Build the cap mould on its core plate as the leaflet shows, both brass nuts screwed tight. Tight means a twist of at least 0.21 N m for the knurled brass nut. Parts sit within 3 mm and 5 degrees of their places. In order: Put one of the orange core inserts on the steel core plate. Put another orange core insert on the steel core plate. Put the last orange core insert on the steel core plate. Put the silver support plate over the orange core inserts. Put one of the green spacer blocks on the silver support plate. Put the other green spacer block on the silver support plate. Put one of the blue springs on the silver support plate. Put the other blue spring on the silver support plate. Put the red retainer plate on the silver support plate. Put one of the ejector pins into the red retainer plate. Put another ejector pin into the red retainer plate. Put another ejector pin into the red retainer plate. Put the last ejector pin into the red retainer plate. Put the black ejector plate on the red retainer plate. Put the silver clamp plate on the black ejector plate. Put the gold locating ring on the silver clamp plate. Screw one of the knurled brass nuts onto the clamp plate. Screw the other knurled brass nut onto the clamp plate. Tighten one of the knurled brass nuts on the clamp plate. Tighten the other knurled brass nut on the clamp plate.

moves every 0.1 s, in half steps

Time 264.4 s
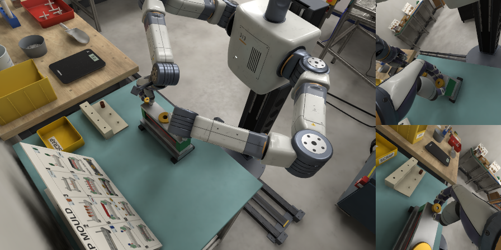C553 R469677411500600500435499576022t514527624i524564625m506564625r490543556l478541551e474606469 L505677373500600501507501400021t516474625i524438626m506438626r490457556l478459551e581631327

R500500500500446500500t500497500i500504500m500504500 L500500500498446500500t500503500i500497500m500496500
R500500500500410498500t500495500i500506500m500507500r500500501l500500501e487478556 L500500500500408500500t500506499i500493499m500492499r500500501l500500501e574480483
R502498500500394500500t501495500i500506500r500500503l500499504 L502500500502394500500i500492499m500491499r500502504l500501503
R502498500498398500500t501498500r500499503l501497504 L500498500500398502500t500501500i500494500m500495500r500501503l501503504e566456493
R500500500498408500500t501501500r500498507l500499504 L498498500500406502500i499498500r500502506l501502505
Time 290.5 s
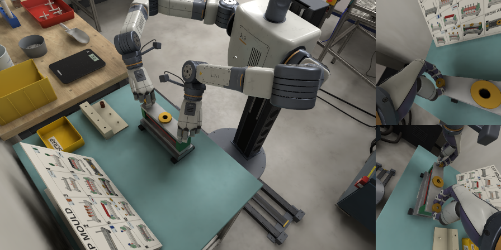C553 R469678411500600501547501412020t514528624i524563625m506563625r491540563l479539557e462631511 L505678372500600500515500599021t517473624i523436625m506438625r490460563l479461557e564594347

R498498500498592500500t502522493i498488496 L498500500500590500500t499484495i499510497m499510496r500500497l501499497
R498498500500586500500r499500497 L498500500500586502500t499483495m499511496e572508454
R500500500500582500500r499500497l500500498 L500498502500582502500t499482495r500500497
R498500500500584500500e506454491 L500498502500582500500r500500497l500500498
R498500500500586500500m499489495r500501497l500500498 L500500502500584500500l500500498
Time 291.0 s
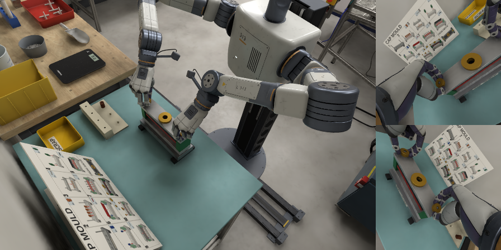C553 R469678411500600501466501406019t514528624i525562625m506563625r490540558l479540553e465619516 L505677372500600500583500555020t516472624i524437625m506438626r490460559l479460554e582596336

R498500500500592500500 L500500502502590500500e576528464
R498500500500594500500 L500500502502592500500m500511495r500499498l500499498e568516476
R498498502500586500500t503522493r500501499l500501499 L500500502502586500500e551506488
R498498502500576500500 L500500502502574500500
R498500502500572500500e507482433 L500500502502570502500r499498499l500499499e524540479
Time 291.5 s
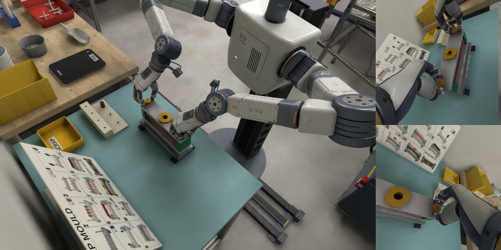C553 R469678411501600500411501454019t515528624i525562625m506563625r490542556l478541551e465613503 L504678372501600500599499485019t516472624i524437625m506438625r491459557l479459551e596600330

R500500502500570502500m500490496r499502499l500501500 L500500502500570502500e518574470
R500498502500570502500 L500500502500570502500e510592467
R500500502502572500500 L500500502500572500500e495596475
R498500502502580498500 L500500502500580500500e478598482
R500500502502592500500e526482419 L502500502500594500500e457588490
